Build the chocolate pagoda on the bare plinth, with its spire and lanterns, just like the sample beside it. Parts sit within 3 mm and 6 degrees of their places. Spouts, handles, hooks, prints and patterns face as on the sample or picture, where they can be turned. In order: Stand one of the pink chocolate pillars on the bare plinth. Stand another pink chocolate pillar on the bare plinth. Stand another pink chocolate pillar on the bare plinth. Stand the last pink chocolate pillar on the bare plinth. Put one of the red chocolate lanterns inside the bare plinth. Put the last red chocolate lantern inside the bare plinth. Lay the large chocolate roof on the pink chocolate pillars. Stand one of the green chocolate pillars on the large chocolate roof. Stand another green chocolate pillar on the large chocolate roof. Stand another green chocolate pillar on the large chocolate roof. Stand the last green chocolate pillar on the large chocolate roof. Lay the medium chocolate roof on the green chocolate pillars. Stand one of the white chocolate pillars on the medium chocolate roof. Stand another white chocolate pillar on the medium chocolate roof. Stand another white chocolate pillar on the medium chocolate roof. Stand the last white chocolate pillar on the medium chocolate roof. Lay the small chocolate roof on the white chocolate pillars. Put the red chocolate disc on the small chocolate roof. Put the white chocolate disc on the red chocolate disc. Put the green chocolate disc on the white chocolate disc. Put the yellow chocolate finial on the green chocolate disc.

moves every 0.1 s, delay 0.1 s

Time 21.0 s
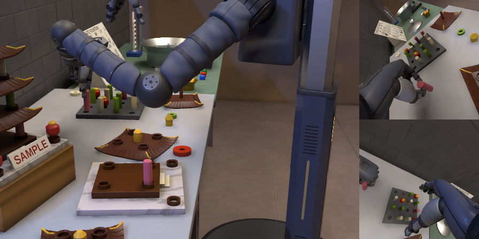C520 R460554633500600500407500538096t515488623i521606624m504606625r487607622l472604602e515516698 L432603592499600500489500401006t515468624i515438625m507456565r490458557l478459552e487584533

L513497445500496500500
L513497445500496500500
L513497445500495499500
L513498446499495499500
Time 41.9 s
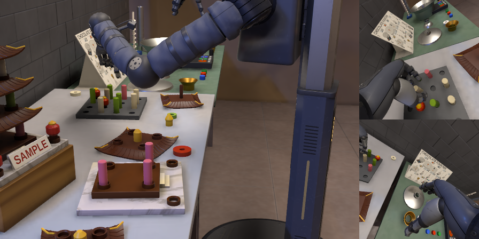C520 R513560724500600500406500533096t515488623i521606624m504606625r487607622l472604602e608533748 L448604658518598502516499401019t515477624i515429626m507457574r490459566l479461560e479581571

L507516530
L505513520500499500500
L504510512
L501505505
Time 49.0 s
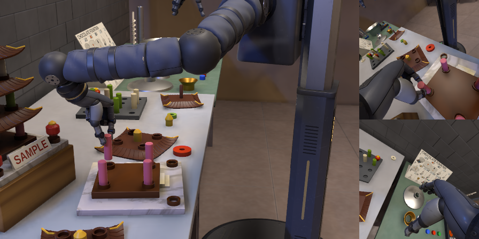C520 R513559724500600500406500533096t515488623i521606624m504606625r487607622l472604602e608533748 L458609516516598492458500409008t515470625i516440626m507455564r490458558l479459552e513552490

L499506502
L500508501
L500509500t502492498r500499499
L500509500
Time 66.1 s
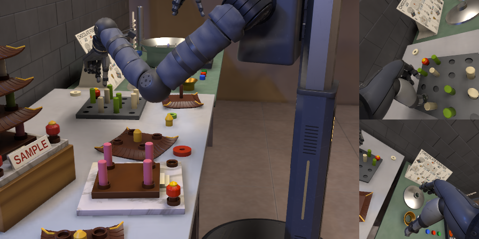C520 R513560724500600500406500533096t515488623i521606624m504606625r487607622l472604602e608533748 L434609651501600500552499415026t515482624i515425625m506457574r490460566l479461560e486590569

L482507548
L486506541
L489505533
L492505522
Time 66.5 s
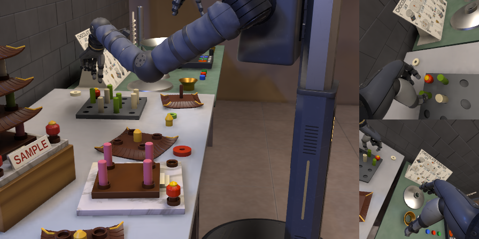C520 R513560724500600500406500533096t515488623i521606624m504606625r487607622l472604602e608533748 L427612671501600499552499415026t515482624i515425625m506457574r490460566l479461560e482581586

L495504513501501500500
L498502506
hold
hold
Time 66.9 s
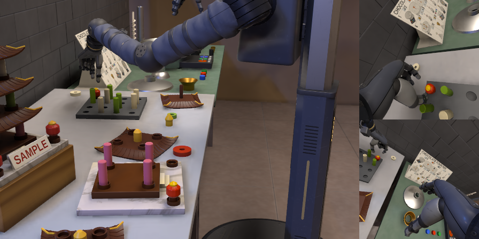C520 R513560724500600500406500533096t515488623i521606624m504606625r487607622l472604602e608533748 L425613678501600500551500414026t515482624i515425625m506457574r490460566l479461560e482576594

L500501499
hold
hold
L499505500
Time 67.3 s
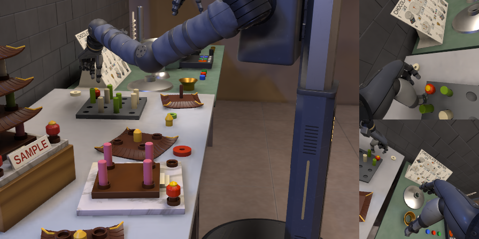C520 R513560724500600500406500533096t515488623i521606624m504606625r487607622l472604602e608533748 L425614678501600500551500414026t515482624i515425625m506457574r490460566l479461560e482577593

L498511500
L499518500
L500521499
L500522499
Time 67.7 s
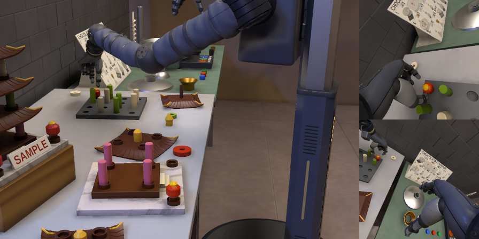C520 R513560724500600500406500533096t515488623i521606624m504606625r487607622l472604602e608533748 L424619678501600500551500414026t515482624i515425625m506457574r490460566l479461560e483577594

L500520500
L500516500500500501500
L500511500e500501498
L500506500e498499498
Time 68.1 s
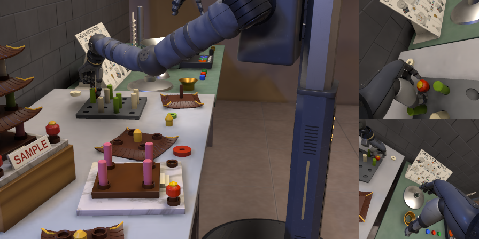C520 R513560724500600500406500533096t515488623i521606624m504606625r487607622l472604602e608533748 L424627678500600500551500414026t515482624i515425625m506457574r490460566l479461560e485579595

hold
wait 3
Lt501496500i500504500
Lt501495500
Lt500495500i500504500
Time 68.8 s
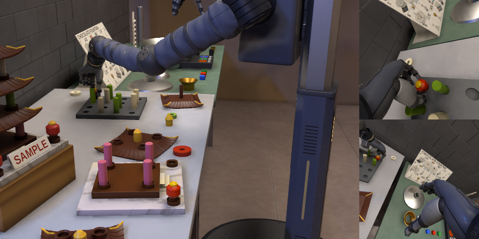C520 R513560724500600500406500533096t515488623i521606624m504606625r487607622l472604602e608533748 L424628678500600500551500414025t515481624i515426625m506457574r490460566l479461560e484579594

Lt500496500i500504500
Lt500496500i500504500
Lt500496500i500504500
Lt500496500i500505500
Lt500498500i500502500
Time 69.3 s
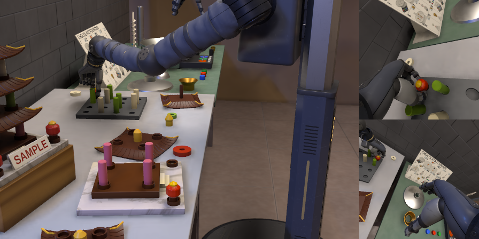C520 R513560724500600500406500533096t515488623i521606624m504606625r487607622l472604602e608533748 L424628678500600500551500414015t515474625i515432626m506457574r490460566l479461560e484579594

Lt500494498i500506498m500500498r500500498l500500498
Li501507498m500500497r500500497l501500497
L500499500t501491498i501508498m500500497
L500494500m500500497r500500497l501499497
L500488500m500500497r500500497
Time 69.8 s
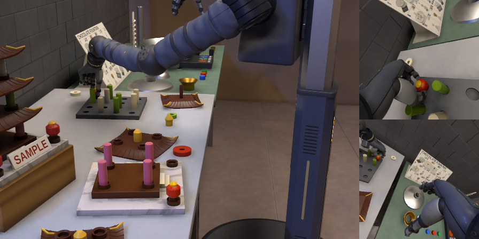C520 R513560724500600500406500533096t515488623i521606624m504606625r487607622l472604602e608533748 L424628678500600500551500414014t515474624i515433625m506457571r490460563l479461557e484579594

L500483499m500500497l500500498
L501478499t500493499m500500497r500500497l500500498
L501469495
L503461489m500500497r500499498l500499498
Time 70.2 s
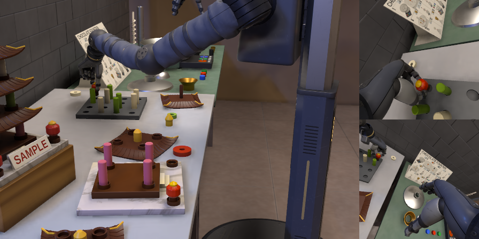C520 R513560724500600500406500533096t515488623i521606624m504606625r487607622l472604602e608533748 L424621678500600500551500414014t515473624i515433625m507457568r490460560l479461554e483578593

L506458478500501500500
L508459468500502499500
L510463460500503499500t501492498m500499499r500499499l500499499
L512468457500503499500
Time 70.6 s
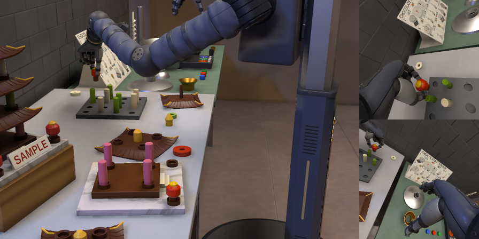C520 R513560724500600500406500533096t515488623i521606624m504606625r487607622l472604602e608533748 L426604670500600501550501414014t515473625i515433625m507457565r490459558l479460553e479578584

L514473454499504499500
L515475453499504500500
L516479451500505500500
L516481450500505499500
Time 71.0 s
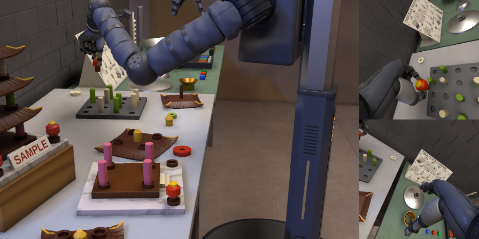C520 R513560724500600500406500533096t515488623i521606624m504606625r487607622l472604602e608533748 L432592651499600500546501411014t515473624i515433625m507456564r490459558l478459552e478580568

L517485449499505499500
L518487449499504499500
L519490449500504499500
L520491449500504499500
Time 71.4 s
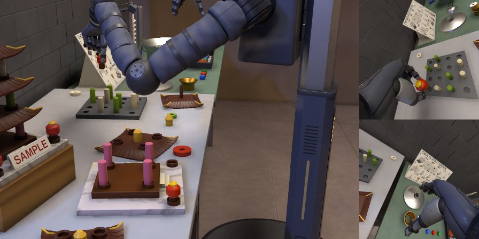C520 R513560724500600500406500533096t515488623i521606624m504606625r487607622l472604602e608533748 L439585629499600500540501408014t515473624i515433625m507456564r490459558l478459552e480582550

L521494449500503499500
L521496448499503499500
L521499449499503499500
L522501449500504499500
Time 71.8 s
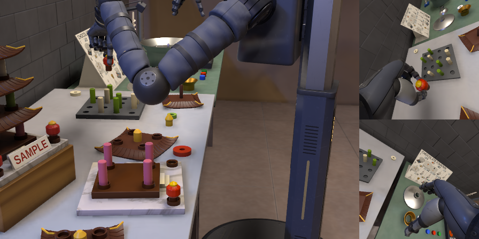C520 R513560724500600500406500533096t515488623i521606624m504606625r487607622l472604602e608533748 L448582608499600500536501407014t515473624i515433625m507456564r490459558l478459552e487582531

L523504450500504499500
L524506450500504499500
L524508451500504499500
L524509453500504499500e546501468
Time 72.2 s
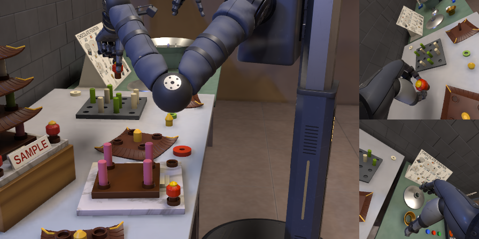C520 R513560724500600500406500533096t515488623i521606624m504606625r487607622l472604602e608533748 L458583587499600500531501405014t515473624i515433625m507456564r490459558l478459552e501580511

L525512454500503499500e549510479
L525515455500503499500e550517489
L526517455499503500500e551520496
L527519455499503500500e552518499
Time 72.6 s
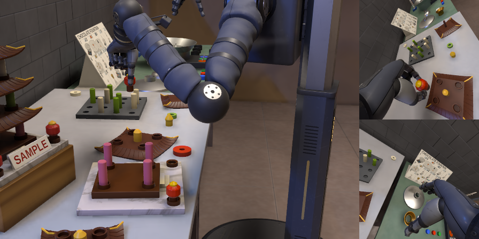C520 R513559724500600500406500533096t515488623i521606624m504606625r487607622l472604602e608533748 L468587569500600501526501404014t515473624i515433625m507456564r490459558l478459552e522584501

L527523456499503499500e555508495
L527525458e556503495
L528527459500502499500e557497496
L528530461500503499500e554497501
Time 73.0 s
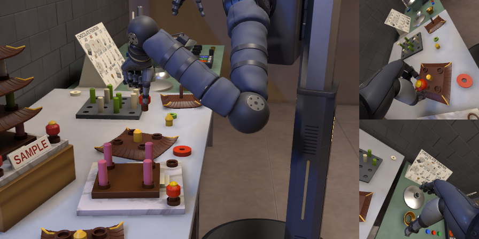C520 R513560724500600500406500533096t515488623i521606624m504606625r487607622l472604602e608533748 L481596549500600500522500402014t515473624i515433625m507456564r490459558l478459552e545589500

L527532465499503500500e548500508
L526533469499502500500
L522530475500502499500
L517527481500502499500
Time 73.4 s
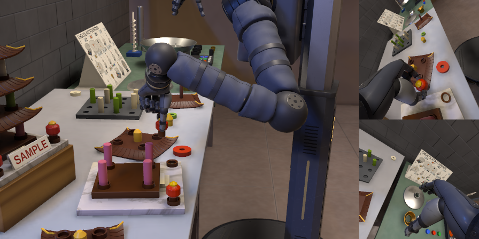C520 R513559724500600500406500533096t515488623i521606624m504606625r487607622l472604602e608533748 L493610534500600500518501402014t515473624i515433625m507456564r490459558l478459552e566589503

L511521489499502500500
L506515495
L502508498
hold
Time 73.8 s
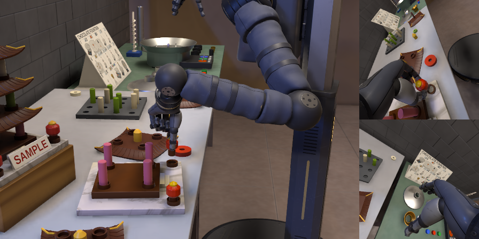C520 R513559724500600500406500533096t515488623i521606624m504606625r487607622l472604602e608533748 L498619529500600500516500401014t515473624i515433625m507456564r490459558l478459552e574589506

hold
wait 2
L500501500
L499503500
L499506500
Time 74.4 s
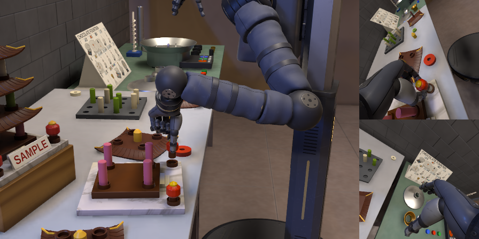C520 R513560724500600500406500533096t515488623i521606624m504606625r487607622l472604602e608533748 L498620528500600500516500401014t515473624i515433625m507456564r490459558l478459552e574589507

L499507500
L500508499
L500509499
L500508500
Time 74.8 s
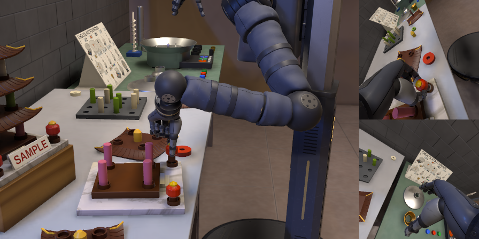C520 R513560724500600500406500533096t515488623i521606624m504606625r487607622l472604602e608533748 L498623528500600500516500401014t515473624i515433625m507456564r490459558l478459552e574590507

L500506501
hold
hold
hold
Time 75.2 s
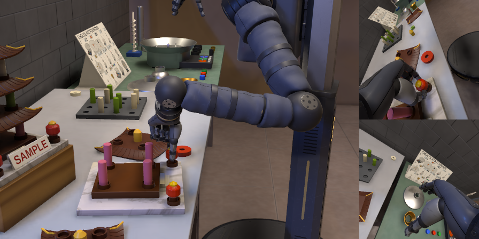C520 R513559724500600500406500533096t515488623i521606624m504606625r487607622l472604602e608533748 L498625528500600500516500401014t515473624i515433625m507456564r490459558l478459552e574591508

L500501499t500496499i500504499
Lt500501500i500501500
L500500500t500502500i500499500
L500499500t500503500i500497500
L500495500t500503500i500496500
L500489500t500506500i500494500m500501502r500500502l500500502
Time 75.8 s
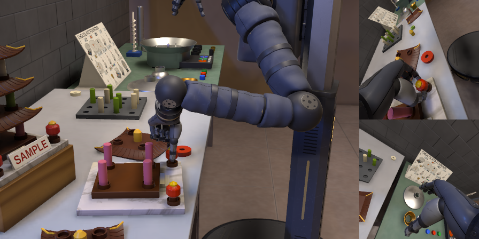C520 R513560724500600500406500533096t515488623i521606624m504606625r487607622l472604602e608533748 L498625528500600500516500401018t515476624i515430625m507456564r490459558l478459552e574591508

L500484500i500496500m500501506r500502503l501502503
L499480502t500503500i500498500m500500506r500501506l501503503
L492478511m500500506l500501503
L483478523m500500504l500500502
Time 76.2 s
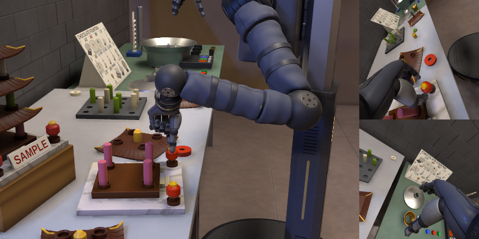C520 R513559724500600500406500533096t515488623i521606624m504606625r487607622l472604602e608533748 L497618529500600500516500401025t515481624i515426625m507456570r491460562l479461555e573589506

L475482533m500500503r500500502l500500502
L471486540501501499500r500500502l500500502
L471491543501502499500
L472496545500503499500m500500501l500500502
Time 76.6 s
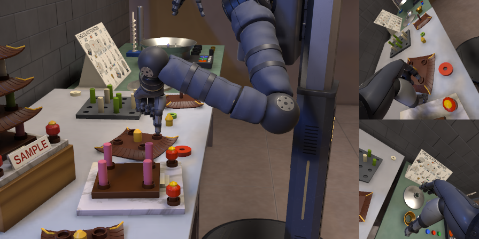C520 R513560724500600500406500533096t515488623i521606624m504606625r487607622l472604602e608533748 L486611544501600500515500401025t515481624i515426625m507456574r491460565l478461558e560590502

L474502545500503499500
L476507543501503500500e458504505
L481511536501503500500e469507509
L486514529r500500501
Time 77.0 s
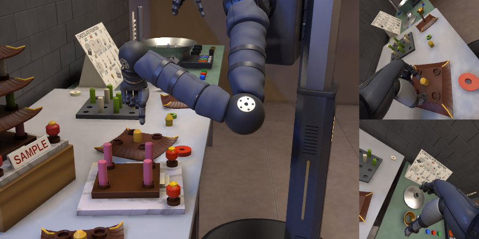C520 R513560724500600500406500533096t515488623i521606624m504606625r487607622l472604602e608533748 L477612560503600499511499401025t515481624i515426625m507456574r490460565l478461559e540590501

L492514519
L496512511501500501500
hold
L500502501
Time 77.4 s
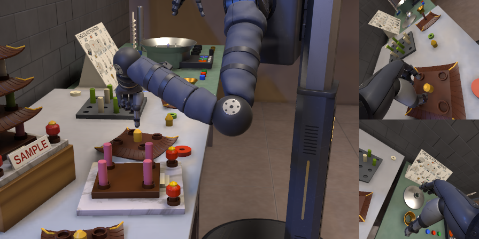C520 R513560724500600500406500533096t515488623i521606624m504606625r487607622l472604602e608533748 L473617569503600500509500400025t515481624i515426625m507456574r490460566l478461559e533592504

hold
hold
L500506500t500498500i500502500
L499512500t501494499i501505499m500500499r500500499
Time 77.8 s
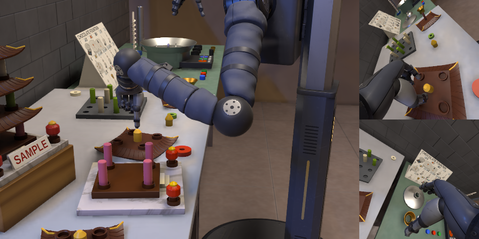C520 R513560724500600500406500533096t515488623i521606624m504606625r487607622l472604602e608533748 L472618569502600500509500400025t515481624i515426625m507456574r490460566l478461559e534592505

L499518500t500498500i500502500m499500500r499500500
L499519500t500493499i500506499m500500499r500500499
L500517500t500501500i500498500m500500501r499500500
L500513500i500499500r500500501
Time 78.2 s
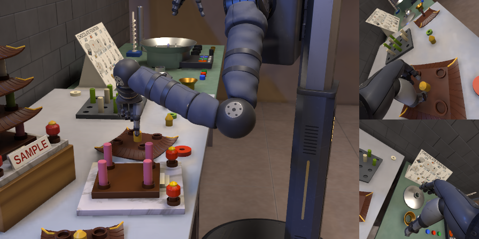C520 R513560724500600500406500533096t515488623i521606624m504606625r487607622l472604602e608533748 L472625569502600500509500400017t515475624i515430625m506457574r490460566l478461559e536594506

L500507500m500500501r500500501
hold
L501500500
hold
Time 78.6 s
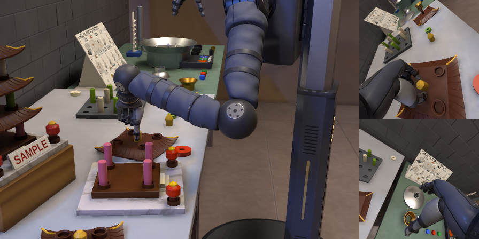C520 R513560724500600500406500533096t515488623i521606624m504606625r487607622l472604602e608533748 L472628569502600500509500400020t515478624i515428625m506457575r490460566l478461559e537595506

Lt500497500i500502500
Lt500496500i500503500
hold
Lt500497500i500503500
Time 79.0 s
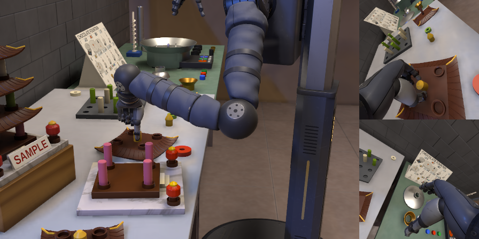C520 R513560724500600500406500533096t515488623i521606624m504606625r487607622l472604602e608533748 L472628569502600500509500400017t515475624i516430625m506457575r490460567l478461559e537595506

Lt500497500i500503500
hold
Lt499497500i499503500
Li499503500
Lt500497500i500503500
